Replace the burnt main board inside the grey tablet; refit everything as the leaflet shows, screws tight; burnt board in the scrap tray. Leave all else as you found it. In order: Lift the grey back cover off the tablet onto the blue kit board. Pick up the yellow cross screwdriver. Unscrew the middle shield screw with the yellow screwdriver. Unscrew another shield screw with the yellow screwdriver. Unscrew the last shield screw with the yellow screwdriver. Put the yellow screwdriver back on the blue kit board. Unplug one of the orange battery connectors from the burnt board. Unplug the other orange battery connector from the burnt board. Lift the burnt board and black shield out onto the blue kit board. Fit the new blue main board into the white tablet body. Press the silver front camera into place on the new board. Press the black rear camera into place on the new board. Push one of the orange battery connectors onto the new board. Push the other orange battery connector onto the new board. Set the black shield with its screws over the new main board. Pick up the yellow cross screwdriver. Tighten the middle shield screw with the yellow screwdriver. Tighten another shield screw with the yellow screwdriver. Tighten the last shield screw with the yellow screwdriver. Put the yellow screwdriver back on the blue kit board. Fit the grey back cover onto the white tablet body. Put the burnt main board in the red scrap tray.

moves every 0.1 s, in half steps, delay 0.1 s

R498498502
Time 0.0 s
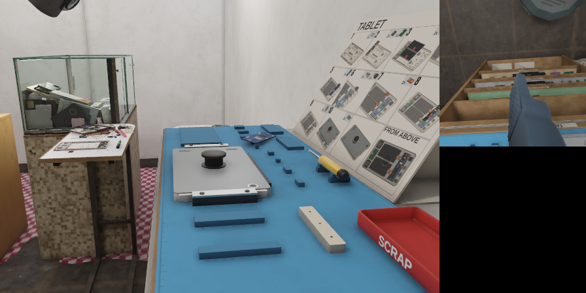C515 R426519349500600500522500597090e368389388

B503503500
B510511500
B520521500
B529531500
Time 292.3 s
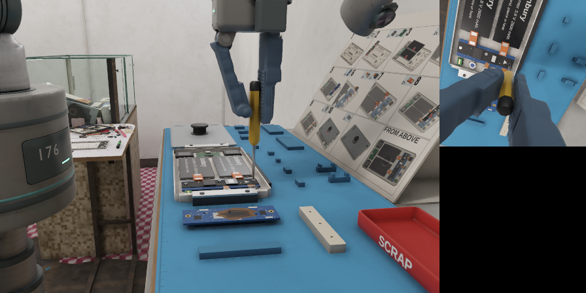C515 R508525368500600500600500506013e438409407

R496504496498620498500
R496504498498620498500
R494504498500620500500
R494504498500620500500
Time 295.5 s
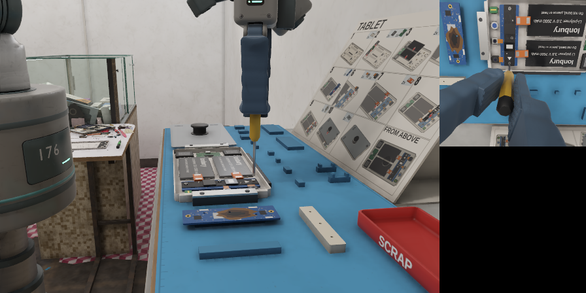C515 R507524369500600500503500600013e436407408

R492496499500376500500
R492498499500378502500
R494500496498378502500
R496502496498386500500
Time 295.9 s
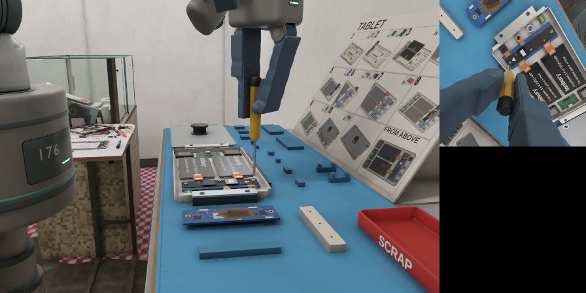C515 R506524369500600501424500565013e435407408

R496506498498428500500
R496510502498480500500
R498506506500544500500
R501504508500592500500
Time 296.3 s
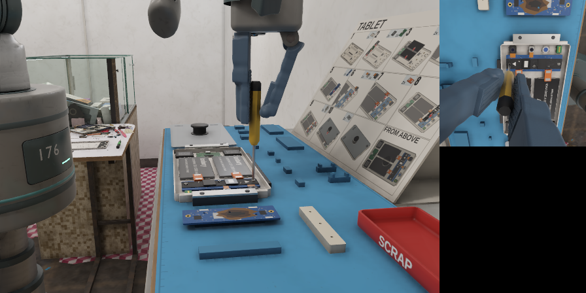C515 R505525368500600500402500517013e436407407

R503504508500614500500
R503504508502620498500
R504504506502620498500
R504504504502620498500
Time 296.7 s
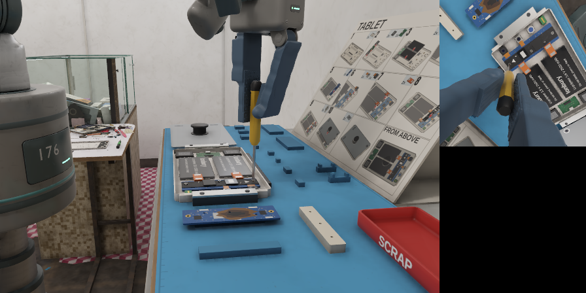C515 R506525369499600499439500579013e437408408

R504504504500620498500
R504504504500620498500
R504504502500620498500
R504504500500620498500
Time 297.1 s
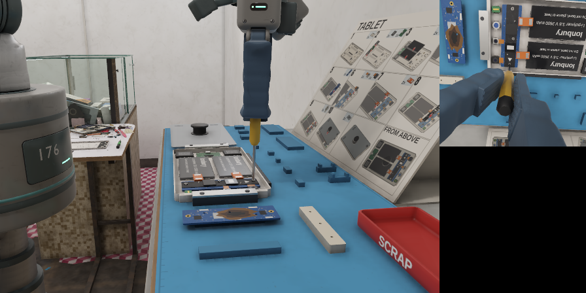C515 R507525369499600499521501598013e437408408

R504504498500620496500
R502504498500620496500
R502504496500620498500
R500504496500620498500
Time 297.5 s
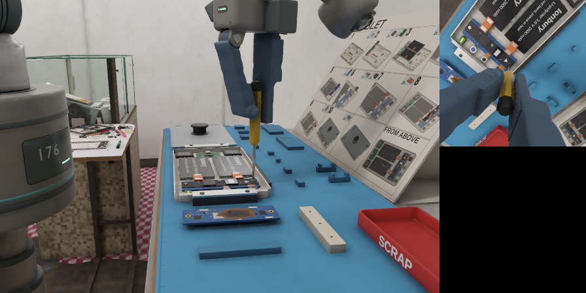C515 R508525368500600500588500548012e438409407

R500504496498622498500
R498504496498622498500
R496504496498620498500
R494504498498620498500
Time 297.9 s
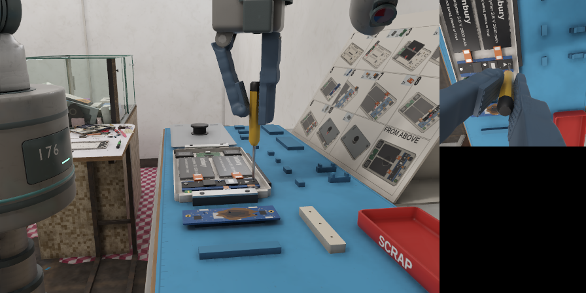C515 R508525367499600500593500463012e438410406

R494504498498620498500
R494504498500620500500
R492504501500620500500
R492504503500612500500
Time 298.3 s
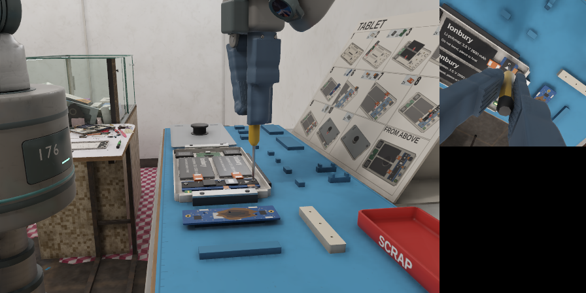C515 R507525366500600500533500406013e437409406

R494504502498572498500
R496504502500530500500
hold
hold
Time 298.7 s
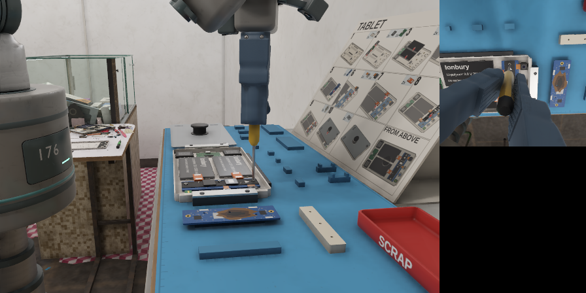C515 R506525366500600500480500402013e437409406

R498496502
R498488502500496500500
R500488502500470500500
R500492502500438500500
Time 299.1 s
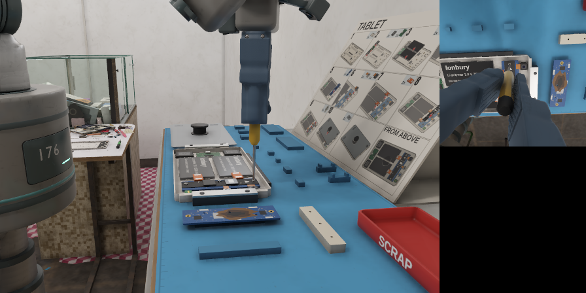C515 R506525366500600500481500402013e437409406

R502496504500406500500
R504496504500388498500
R504496506500380498500
R504496506500378498500
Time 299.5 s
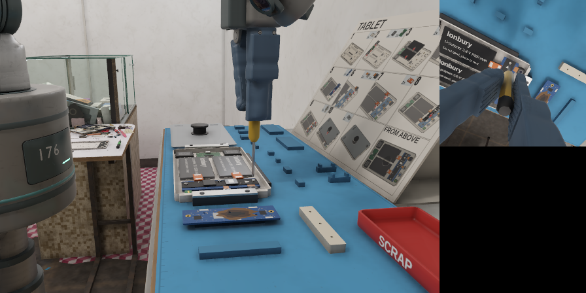C515 R507524366500600500541500409013e437409406

R503498508500378498500
R503498508500378498500
R501498510500378500500
R499496510500378500500
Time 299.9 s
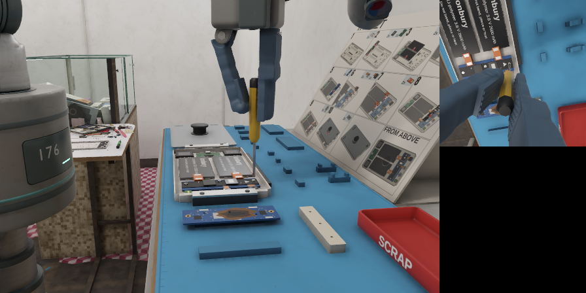C515 R508524367501600500597499475013e437409407

R497496510500378500500
R495496508500378500500
R492498507500378500500
R492498507500378500500
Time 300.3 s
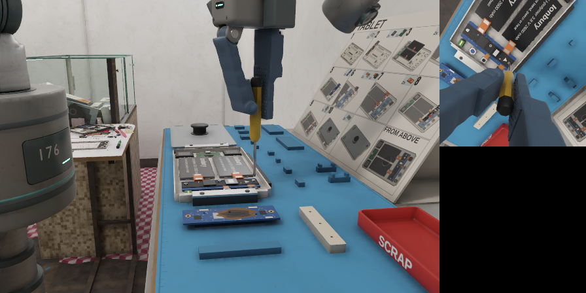C515 R508524369500600500580500560013e437408408

R492496505500378500500
R492496505500378502500
R492496503500378502500
R492498501500378502500
